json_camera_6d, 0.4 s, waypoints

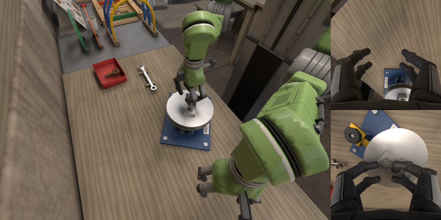R 85 -52 624, 1 60 80, 49 70 -52, 26, tips 19 -21 131, 18 21 131, -18 20 130, -18 -20 131. L 139 194 405, 0 60 80, -99 -13 10, 69, tips 18 42 146, 18 -43 147, -18 -43 146, -18 43 146. Base. Camera 1416, 0 -60 -80
{"right": {"position": [0.085, -0.052, 0.624], "rotation": [0.872, -0.397, 0.286, 0.490, 0.699, -0.522], "gripper": 0.026, "thumb": [0.019, -0.021, 0.131], "index": [0.018, 0.021, 0.131], "middle": [-0.018, 0.020, 0.130], "ring": [-0.018, -0.020, 0.131]}, "left": {"position": [0.139, 0.194, 0.405], "rotation": [-0.159, 0.792, -0.589, -0.987, -0.125, 0.099], "gripper": 0.069, "thumb": [0.018, 0.042, 0.146], "index": [0.018, -0.043, 0.147], "middle": [-0.018, -0.043, 0.146], "ring": [-0.018, 0.043, 0.146]}, "base": [0.000, 0.000, 0.000]}

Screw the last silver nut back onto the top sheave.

{"right": {"position": [0.098, -0.045, 0.619], "rotation": [0.144, -0.795, 0.589, 0.990, 0.113, -0.090], "gripper": 0.026, "thumb": [0.019, -0.021, 0.131], "index": [0.018, 0.021, 0.131], "middle": [-0.018, 0.020, 0.130], "ring": [-0.018, -0.020, 0.130]}, "left": {"position": [0.139, 0.193, 0.405], "rotation": [-0.159, 0.792, -0.589, -0.987, -0.125, 0.099], "gripper": 0.070, "thumb": [0.018, 0.043, 0.146], "index": [0.018, -0.043, 0.147], "middle": [-0.018, -0.043, 0.146], "ring": [-0.018, 0.043, 0.146]}, "base": [0.000, 0.000, 0.000]}
